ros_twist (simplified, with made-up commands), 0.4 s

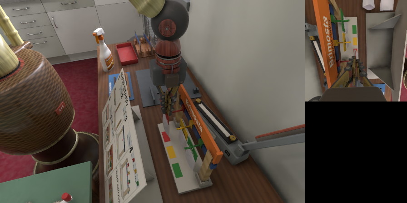R 658 -31 839, -2 -1 -100, -93 -37 2, 2. Base. Camera 694 -404 1253, -15 69 -71, 99 16 -5

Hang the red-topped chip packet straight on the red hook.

twist: {linear: {x: 0.004, y: 0.007, z: -0.002}, angular: {x: 0.04, y: -0.09, z: 0.00}}
gripper: {position: 0.000}
cmd_vel: {linear: {x: 0.000, y: 0.000}, angular: {z: 0.000}}
